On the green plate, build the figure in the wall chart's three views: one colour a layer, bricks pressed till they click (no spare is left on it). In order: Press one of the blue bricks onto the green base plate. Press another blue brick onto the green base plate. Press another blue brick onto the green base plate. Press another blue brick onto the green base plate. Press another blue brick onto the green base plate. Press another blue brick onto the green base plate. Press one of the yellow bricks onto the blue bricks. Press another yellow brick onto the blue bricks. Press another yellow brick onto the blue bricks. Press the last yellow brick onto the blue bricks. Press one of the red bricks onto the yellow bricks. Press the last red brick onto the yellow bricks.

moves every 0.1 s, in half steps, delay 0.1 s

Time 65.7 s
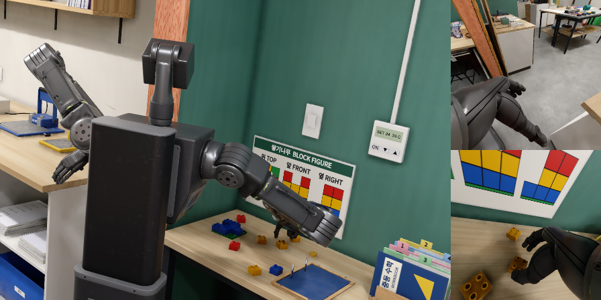C514 R577684694486592536594500534045t513510604i520568605m505568605r492534556l482533550e583634598 L385647688475582552571479567081t513510603i518411604m503411605r489410602l476412586e369553664

R499544496t500505500i500495500m500495500
R499536499t500504500i500495500m500495500
R499522499t500504500i500495500m500495500
R499510499t500504500i500495500m500495500
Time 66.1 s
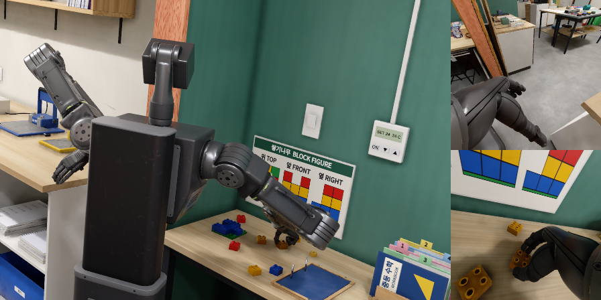C514 R577691694486592536594500534032t513516604i520561605m505561605r492534556l482533550e582636598 L385647688475582552571479567081t513510603i518411604m503411605r489410602l476412586e369553664

Rt500504500i500495500m500495500
Rt499500500i500499500m500499500
Rt500511498i499495499m500495498r500500499l500500499
Rt501522494i499490497m500490496r500500497l501500498
Rt503530489i498486495m499487494
Rt503528490l501500498
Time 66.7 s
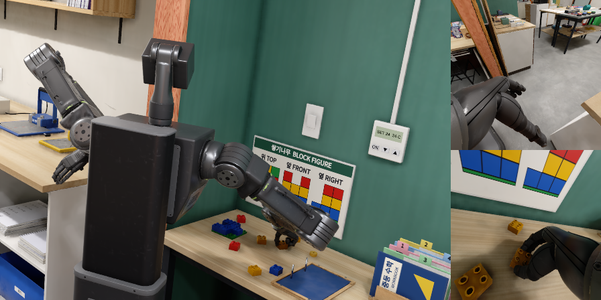C514 R576691694486592536594500534027t513519604i520558605m505558605r492534554l482533549e582636598 L385647688475582552571479567081t513510603i518411604m503411605r489410602l476412586e369553664

Rt503529489i498485495m499485494r500500498l501500498
Rt503528490r500500498
R499484499500498500500r500500498l500500498
R496460501500492500500
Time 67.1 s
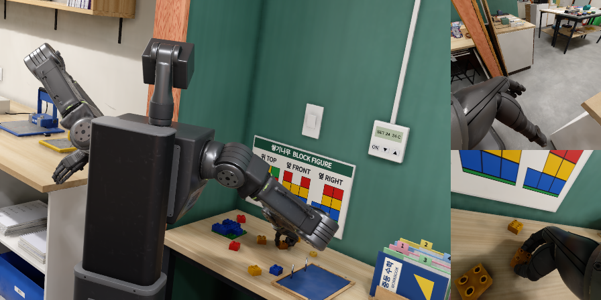C514 R576691694486592536594500535026t513519604i519558605m504557605r492533551l483533547e582636598 L385647688475582552571479567081t513510603i518411604m503411605r489410602l476412586e369553664

R477438514501484499500m500486495r500500498l500500498
R451432533500474500500
R424444551500466500500t502529490r500500498l500501498e494496545
R405466564500462500500e482508561
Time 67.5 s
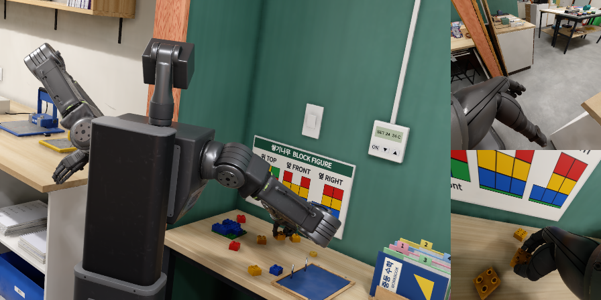C514 R570681698482592534589500546026t514519604i519558605m504557605r492533549l482533545e583634601 L385647688475582552571479567081t513510603i518411604m503411605r489410602l476412586e369553664

R395484568500460500500e473516569
R393494571500462500500t501529489r499501499l500501499e465520572
R391498569500462500500
R391498569501462501500
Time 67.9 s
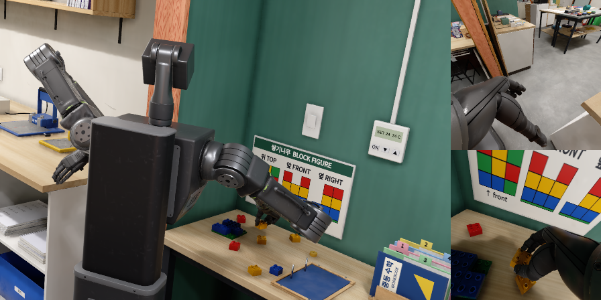C514 R552679710476593529576500564026t513519604i519558605m504557605r492534548l482534543e577637613 L385647688475582552571479567081t513510603i518411604m503411605r489410602l476412586e369553664

R398496565501464501500
R411492558501466501500r500501499l500501499
R435492543501476501500
R463504523500486500500
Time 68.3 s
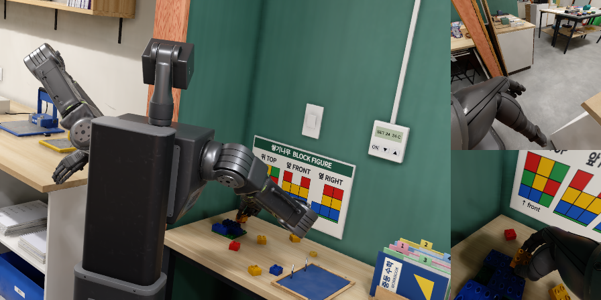C514 R537679720470592523562501578026t512519604i519558605m504558605r491535547l482535543e570639624 L385647688475582552571479567081t513510603i518411604m503411605r489410602l476412586e369553664

R484510507
hold
R500504497
hold
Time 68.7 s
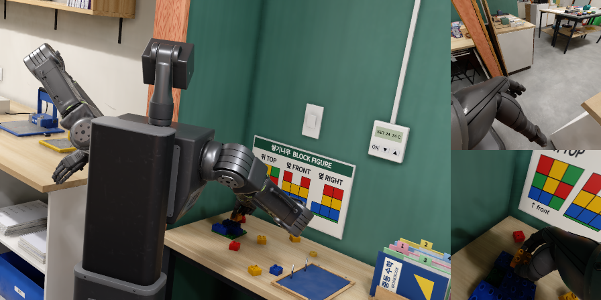C514 R535680722470593523561501580026t512519604i519558605m504558605r491535547l482535542e569639625 L385647688475582552571479567081t513510603i518411604m503411605r489410602l476412586e369553663

hold
hold
R499508499500498500500
R499518499500496500500
R499520499
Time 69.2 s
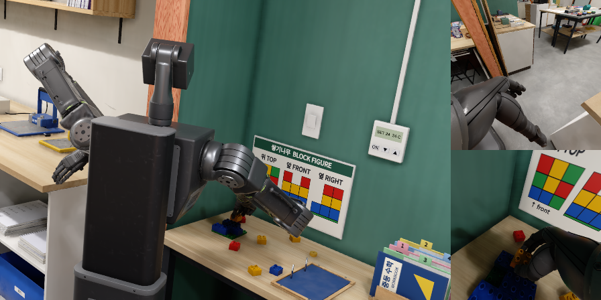C514 R534681722469593522560501580026t512519604i519558605m504558605r491535547l482535542e569640625 L385647688475582552571479567081t513510603i518411604m503411605r489410602l476412586e369553664

R499516499e499500501
R500510500
R501504501
R503502503
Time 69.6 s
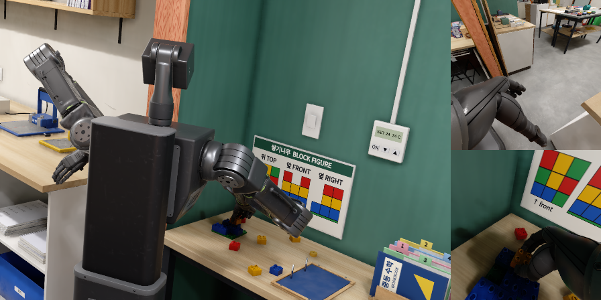C514 R534684722469593522559501581026t512519604i519558605m504558605r491535547l482535542e568640625 L385647688475582552571479567081t513510603i518411604m503411605r489410602l476412586e369553664

R503502500
R503512500
R500520497
R500520497
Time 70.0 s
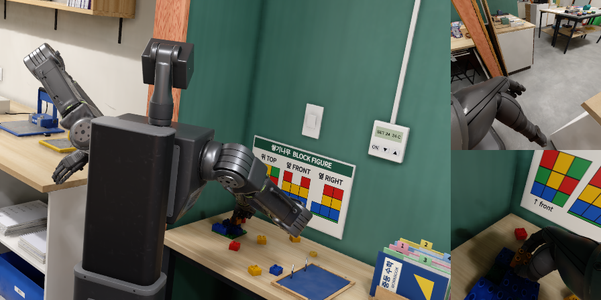C514 R535684722469592522559500581026t513519604i519558605m504557605r491535547l482535542e568640625 L385647688475582552571479567081t513510603i518411604m503411605r489410602l476412586e369553664

R500518497
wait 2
R500506497t500515496i500492498m500492497r500501500
R501500499t499500500i500500501m500499500r500500499
R501498499t500499500i500501500m500501500r500499500
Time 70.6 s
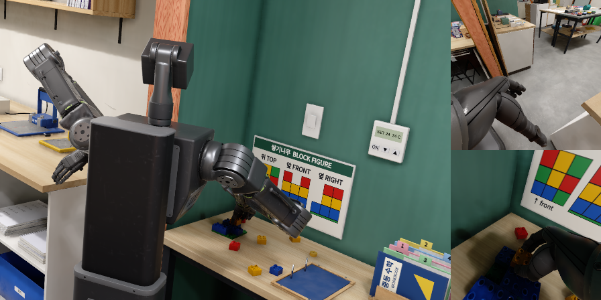C514 R535685722469592522559500581026t513519604i519558605m505558605r492535547l482535542e568640625 L385647688475582552571479567081t513510603i518411604m503411605r489410602l476412586e369553664

R500498497t500499500i499502500m500502500r500499500
R500496497t500499500i500502500m500502500
R500492497t500498500i500503500m500503500r500501500
R504472496500498497500t500492500i500508500m500508500r500500503l500498502
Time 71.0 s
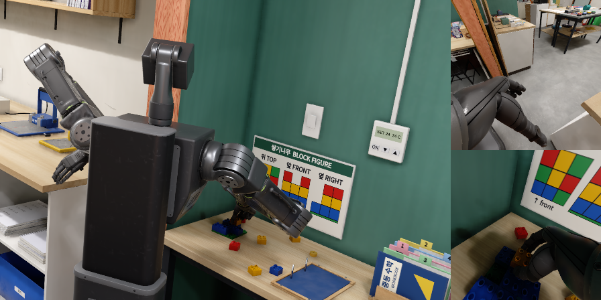C514 R535685722469593522559501581031t513516604i519560605m505560605r492534547l482535542e568640625 L385647688475582552571479567081t513510603i518411604m503411605r489410602l476412586e369553663

R511454494500494494500i500508500m500508500r500499503l500498505
R537452486500484489500t500495500i501506500r500499506l500499503
R564466476499474482500l501498503
R582480466499468476500l501499503e557454460
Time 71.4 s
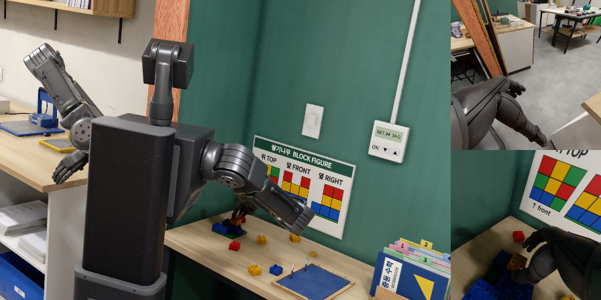C514 R538679721472594520555498584046t513509604i519568605m505568605r492534551l481534546e573636623 L385647688475582552571479567081t513510603i518411604m503411605r489410602l476412586e369553664

R586490459499464473500r500500502l501500503
R581496450499464473500t500501500r500500502
R573498446499464473500l500500501
R561498436497464475500r500500501l500500501
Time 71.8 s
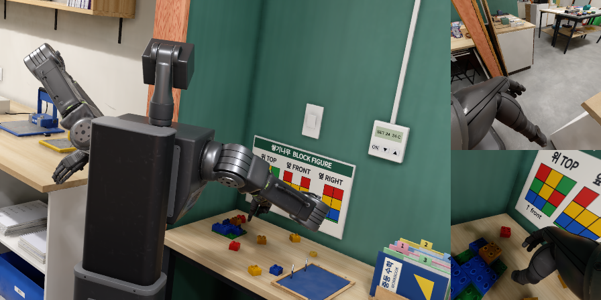C514 R552677714483597515536492593047t513509604i520569605m505568605r492534555l482533549e582629615 L385647688475582552571479567081t513510603i518411604m503411605r489410602l476412586e369553663

R552498428497462475500
R538500417497462475500
R527500405499462473500
R511500393499464473500
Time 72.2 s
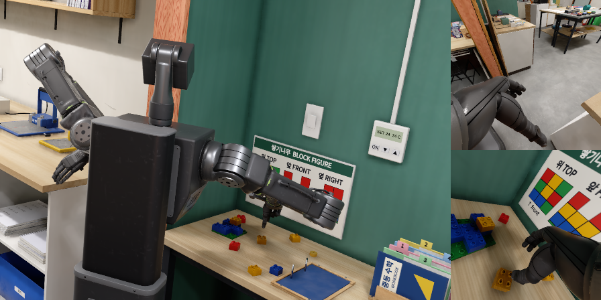C514 R561677702495599511514489598046t513510604i520569605m505568605r492534555l482533550e588622603 L385647688475582552571479567081t513510603i518411604m503411605r489410602l476412586e369553663

R500500384499464473500
R486500376497464475500
R477500373497466475500
R469500370496468476500
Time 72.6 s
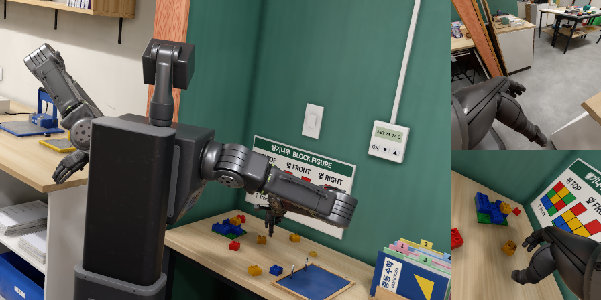C514 R561677683509599511491489599046t513510604i520569605m505568605r492534555l482533550e592615588 L385647688475582552571479567081t513510603i518411604m503411605r489410602l476412586e369553664

R463502370497470477500
R459502371497470480500
R456506371497470480500
R455512376497472480500
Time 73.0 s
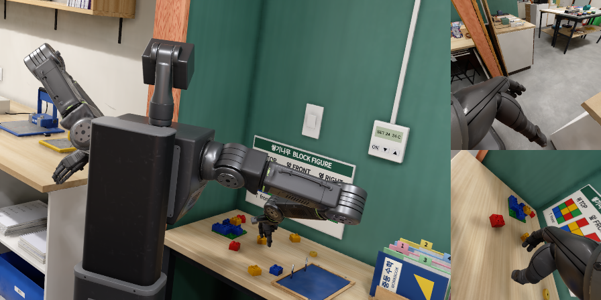C514 R557677664519597513475492597046t513510604i520569605m505568605r492534555l482533550e593608578 L385647688475582552571479567081t513510603i518411604m503411605r489410602l476412586e369553664

R457518387497474483500
R469514421497482489500
R483508458
hold
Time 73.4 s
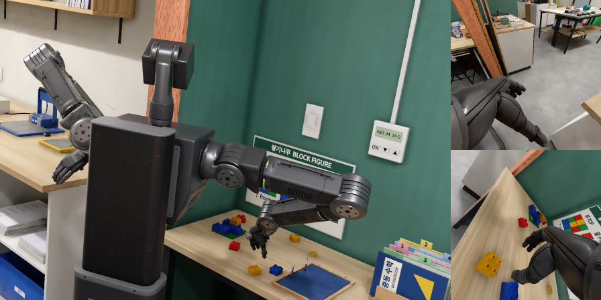C514 R550680645527595515459497591046t513510604i520569605m505568605r492534555l482533550e592600570 L385647688475582552571479567081t513510603i518411604m503411605r489410602l476412586e369553664

R499500496500500500500
R500500497
hold
hold
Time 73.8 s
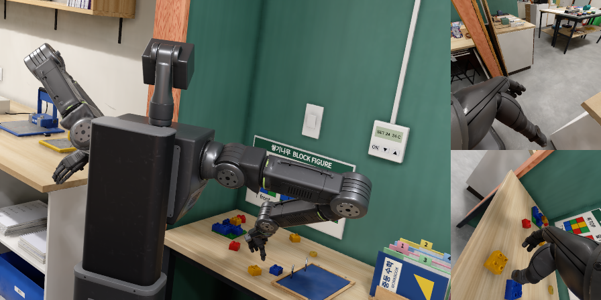C514 R550680644528595515459498591046t513510604i520569605m505568605r492534555l482533550e592600570 L385647688475582552571479567081t513510603i518411604m503411605r489410602l476412586e369553664

hold
R497506492496496504500
R493510482494492508500
R491508475492490511500
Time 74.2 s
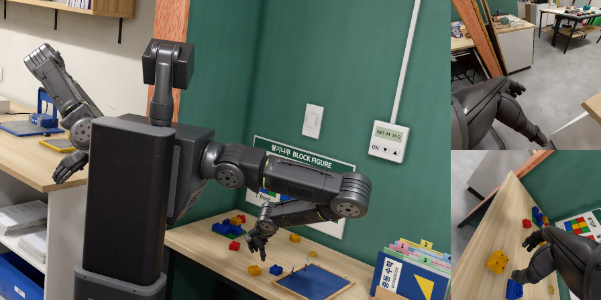C514 R549681643525596514457498590046t513510604i520569605m505568605r492534555l482533550e592599570 L385647688475582552571479567081t513510603i518411604m503411605r489410602l476412586e369553664

R491502472490490513500
R494506480
R497514489
hold
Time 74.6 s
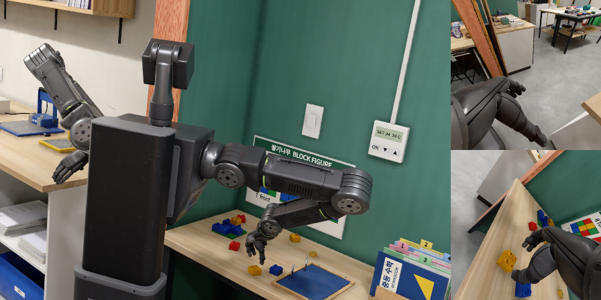C514 R548682639520597511454500589046t513510604i520569605m505568605r492534555l482533550e592597568 L385647688475582552571479567081t513510603i518411604m503411605r489410602l476412586e369553664

R499508499
R499502499
hold
hold
R499518499t500505500i500495500m501495500
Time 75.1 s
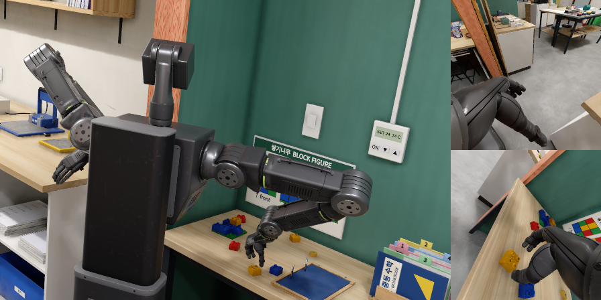C514 R548683639519598510454500589046t513510604i520569605m505568605r492534555l482533550e592598569 L385647688475582552571479567081t513510603i518411604m503411605r489410602l476412586e369553664

R499536499
R499544499t500505500i500495500m500495500
R499538499t500504500i500495500m500495500
R499524499t500504500i500495500m500495500
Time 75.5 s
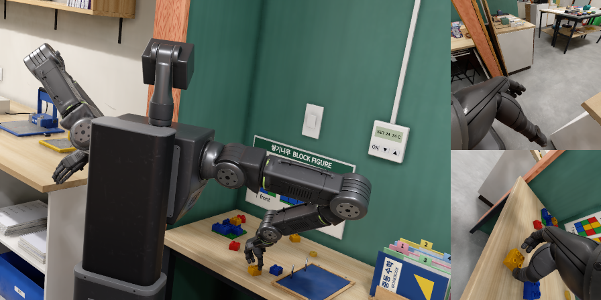C514 R548689639519598510454500589036t513515604i520564605m505563605r492534555l482533550e592602570 L385647688475582552571479567081t513510603i518411604m503411605r489410602l476412586e369553664

Rt500504500i500495500m500495500
Rt500504500i500495500m500495500
Rt500499500i500497500m499500500
Rt501510498i499495499m500496498r500500499l500500499
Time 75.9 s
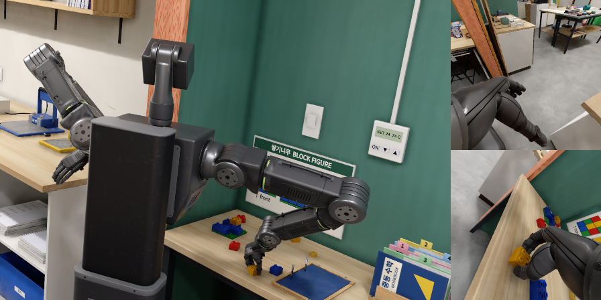C514 R548691639520598510454500589030t513516605i520558606m505559605r492534555l482533550e592603571 L385647688475582552571479567081t513510603i518411604m503411605r489410602l476412586e369553664

Rt502522494i499491497m500491496r500500498l500500498
Rt503531490i498487496m500487495r500500497
Rt503529490l501500498
Rt503529490i498485496m499485495r500500498l501501498
Rr500500498
R499486501500498500500i499484495r500500498l500500498
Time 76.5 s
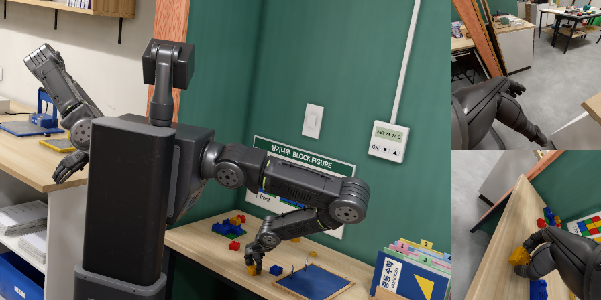C514 R548691639519598510454500589026t513519604i519558605m505558605r492534552l483533547e592603571 L385647688475582552571479567081t513510603i518411604m503411605r489410602l476412586e369553664

R499462504500496500500
R500442520500492500500r500500498l500500498
R500432542500490500500
R496436572500486500500
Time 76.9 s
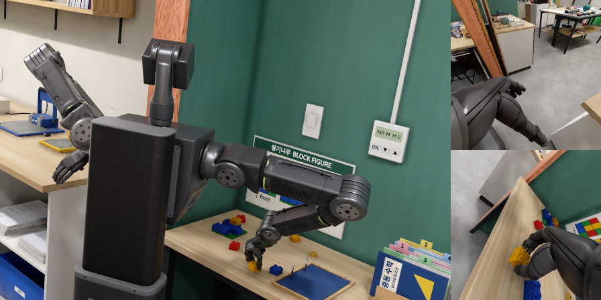C514 R548685641519598511451500587026t513519605i520557605m505557605r492534550l482533545e592600570 L385647688475582552571479567081t513510603i518411604m503411605r489410602l476412586e369553664

R494446596500484500500t502529489i498486495r500501498l500501499
R490464615500482500500e506558565
R489478624500482500500e503568585
R485490629500482500500e497568602
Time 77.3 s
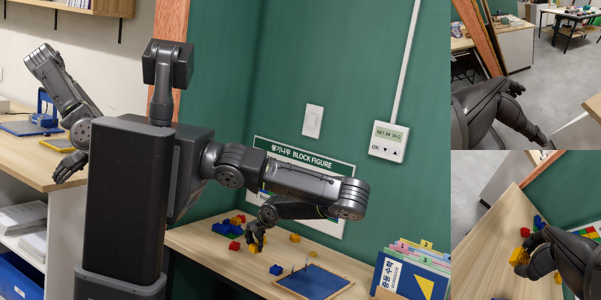C514 R547677657518598512444500583026t512519604i520557605m505558605r492534548l482534544e593608579 L385647688475582552571479567081t513510603i518411604m503411605r489410602l476412586e369553664

R480494627501482501500t503529489r499501499l500501499
R475496627501482501500
R470498626503480500500
R463500625501480499500
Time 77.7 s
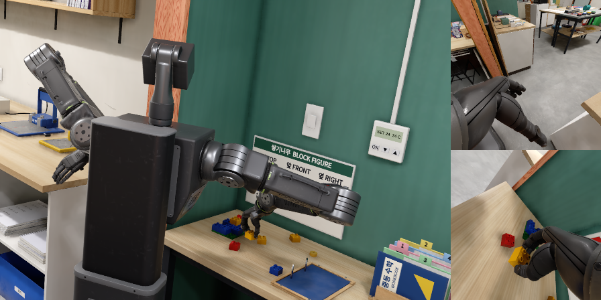C514 R545676677516598513436500577026t513519604i520557605m505558605r491535547l482535543e592615592 L385647688475582552571479567081t513510603i518411604m503411605r489410602l476412586e369553664

R456500623501480499500
R449500619501480499500
R444500613503480500500
R445498600503482500500
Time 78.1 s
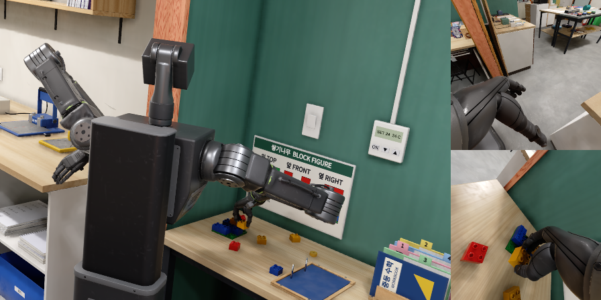C514 R537676700515598516426500568026t513519604i520557605m505558605r491535547l482535543e583624617 L385647688475582552571479567081t513510603i518411604m503411605r489410602l476412586e369553664

R451492584503484500500
R463494559501488499500
R480506531
R492512511
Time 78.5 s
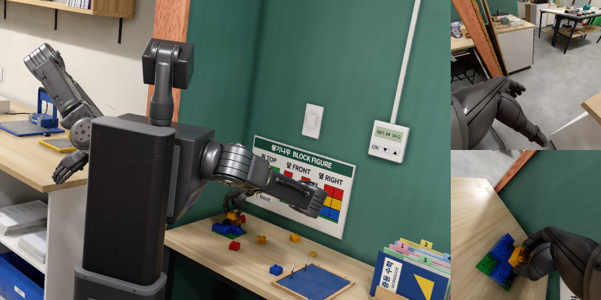C514 R529675714513598517420500561026t513519604i520557605m505558605r491535547l482535543e576625629 L385647688475582552571479567081t513510603i518411604m503411605r489410602l476412586e369553663

R499512501
hold
hold
hold
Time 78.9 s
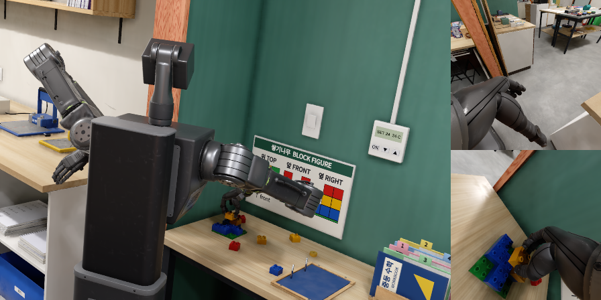C514 R528677715514598518420500560026t513519604i520557605m505558605r491535547l482535543e575626629 L385647688475582552571479567081t513510603i518411604m503411605r489410602l476412586e369553663

hold
R501506499501502501500
R503512500503502500500
R503518500
R500520500
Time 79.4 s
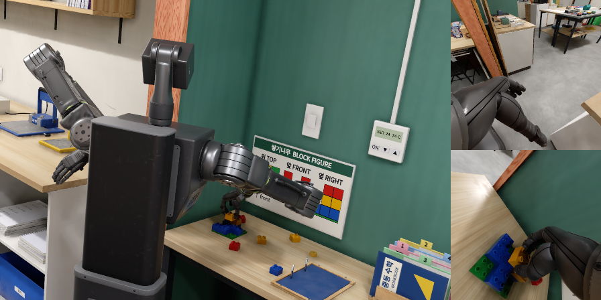C514 R529678715513597518421500561026t513519604i520557605m505558605r491535547l482535543e575626629 L385647688475582552571479567081t513510603i518411604m503411605r489410602l476412586e369553663

R503522500
R504522501
R504518501
R503514500
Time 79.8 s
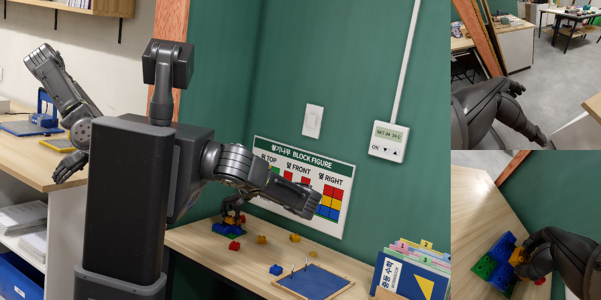C514 R529682716514597519421500561026t513519604i520557605m505558605r491535547l482535543e574628629 L385647688475582552571479567081t513510603i518411604m503411605r489410602l476412586e369553663

R500508500
R497504500
hold
R497502500
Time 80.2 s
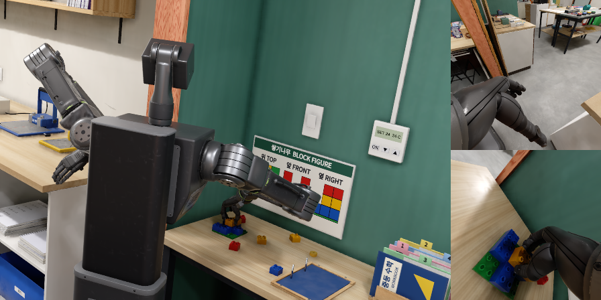C514 R529684716514597519421499561026t512519604i520557605m505558605r491535547l482535543e574629629 L385647688475582552571479567081t513510603i518411604m503411605r489410602l476412586e369553664

R499512499
R499520499
R500520497t504529489r500501500
hold
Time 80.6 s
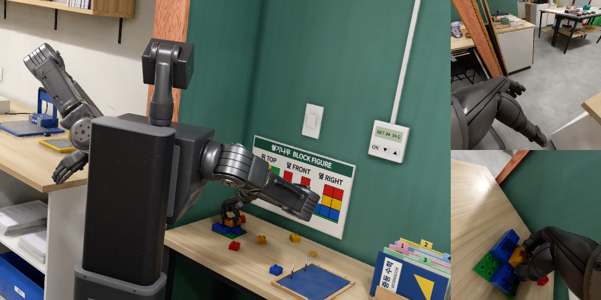C514 R529685716514597519421499561026t512519604i520557605m505557605r491535547l482535543e573629630 L385647688475582552571479567081t513510603i518411604m503411605r489410602l476412586e369553664

hold
R501506499t504523493i498490497m500490496
R501498499t501508499i499497500m500496499
Rt500499500i500501500m500501500
R501498499t500499500i501501500m500501500
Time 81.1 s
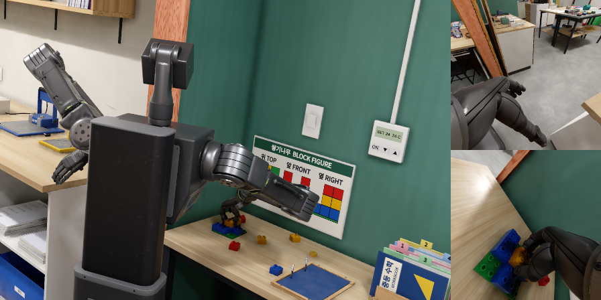C514 R529685716514597519421500561027t512517604i520557605m505557605r491536547l482535543e573629630 L385647688475582552571479567081t513510603i518411604m503411605r489410602l476412586e369553664

Rt500499500i501502500m500502500
R501492496500502500500t500499500i500502500m500502500
R501472496500504503500t500495500i500506500m500506500r500499501l500499501
R506454494499508504500t500492500i500510500m500509500r500500503e516476499
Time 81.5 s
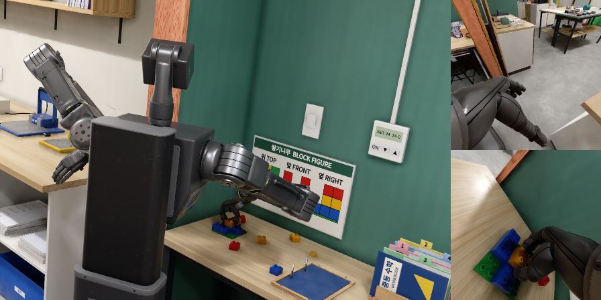C514 R529685716514597519421500561031t512516604i520559605m505560605r491536547l482535543e573629629 L385647688475582552571479567081t513510603i518411604m503411605r489410602l476412586e369553663

R520454489494516511500t500494500i500508500r500499503l500499503
R535466482490526518500r500498504l501498504
R547482476487534524500t501500500r500499505l501499505
R551490474487536524500
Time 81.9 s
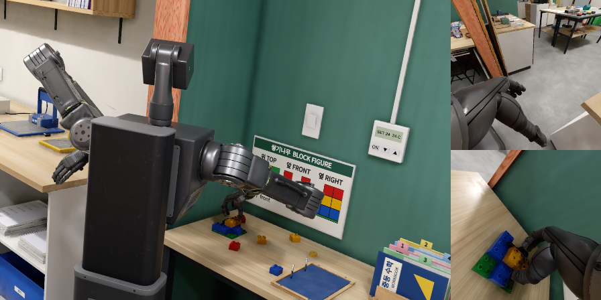C514 R531678715510598515426497567047t512509604i520568605m505568605r491535550l482534546e577626627 L385647688475582552571479567081t513510603i518411604m503411605r489410602l476412586e369553663

R552496473487538524500r500500503l500500503
R552498473487538524500
R552498473487538527500
R552500473487536527500r500500501
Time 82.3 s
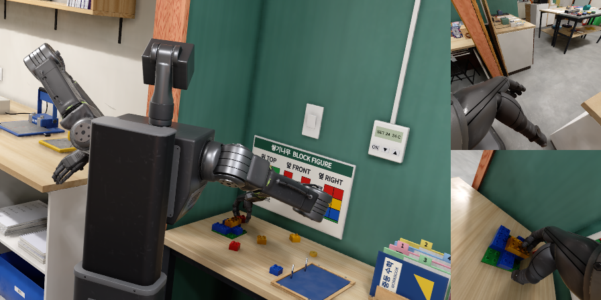C514 R539677711498600507443493582047t513509604i520569605m505569605r492534555l482533550e581625621 L385647688475582552571479567081t513510603i518411604m503411605r489410602l476412586e369553663

R552500473487536524500
R552502473487538524500
R552504473487538524500
R552508473486538525500
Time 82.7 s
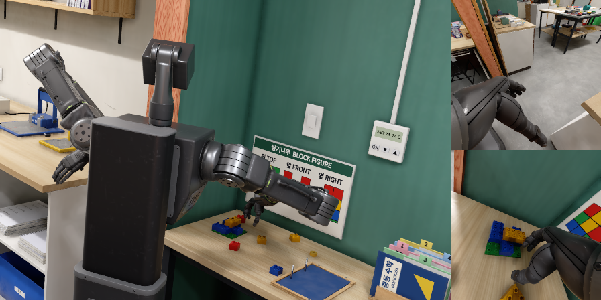C514 R549677706482598501466493594047t513509604i520569605m505569605r492534556l482533550e585625612 L385647688475582552571479567081t513510603i518411604m503411605r489410602l476412586e369553663

R551514474487536524500
R545520474487536524500
R537518480489534523500
R524514484490528518500
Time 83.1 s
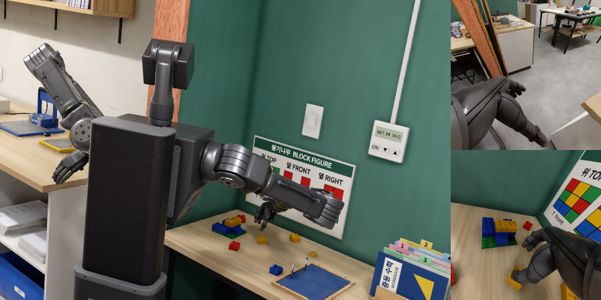C514 R557680701468595499487497599047t513509604i520569605m505569605r492534556l482533550e586625606 L385647688475582552571479567081t513510603i518411604m503411605r489410602l476412586e369553663

R513514493494518511500
R504518496
R500516497
hold
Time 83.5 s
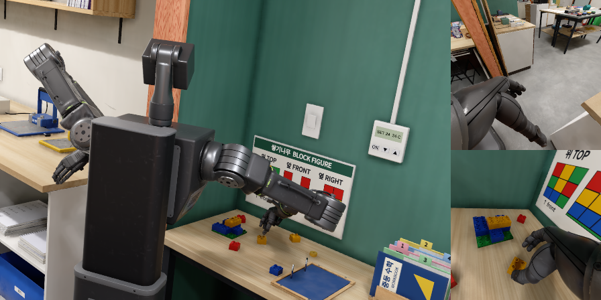C514 R559683700462592499498500600047t513509604i520569605m505569605r492534556l482533550e586626605 L385647688475582552571479567081t513510603i518411604m503411605r489410602l476412586e369553663

hold
hold
hold
R500518500t500505500i500495500m500495500
R500536500
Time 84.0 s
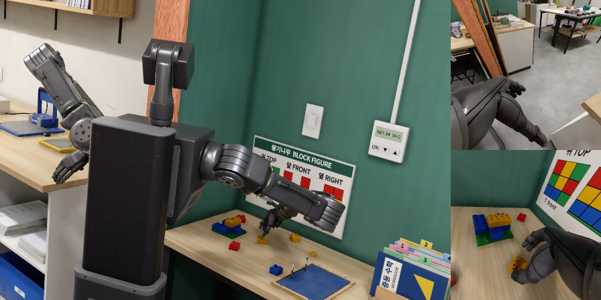C514 R559684700462592499498500600046t513510604i520569605m505568605r492534556l482533550e586626606 L385647688475582552571479567081t513510603i518411604m503411605r489410602l476412586e369553663

R500544500t500505500i500495500m500495500
R499536499t500504500i500495500m500495500
R499522499500502500500t500504500i500496500m500495500
Rt500504500i500496500m500495500
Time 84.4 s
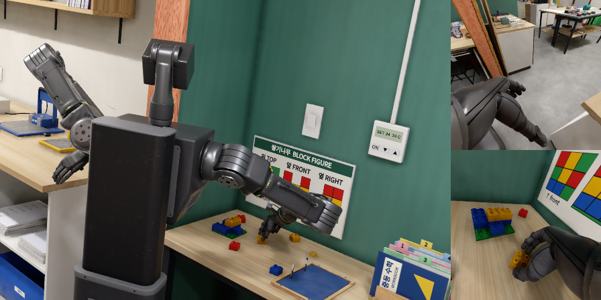C514 R559690700462592499498500600034t513515604i520562605m505562605r492534556l482533550e584629607 L385647688475582552571479567081t513510603i518411604m503411605r489410602l476412586e369553663

Rt500504500i500496500m500495500
Rt500499500i500496500m500501500
Rt500501500i499500500m500499500
Rt500513497i499496499m500495498r500500499l501500499
